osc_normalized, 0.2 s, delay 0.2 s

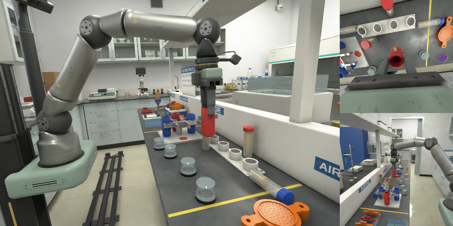R 571 -262 185, 1 0 -100, -8 -100 0, 41. Camera 342 -735 283, 22 96 -20, 97 -23 -5

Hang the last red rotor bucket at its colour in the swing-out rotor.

[-0.017, 0.283, 0.060, 0.010, 0.006, 0.010, 0.36]
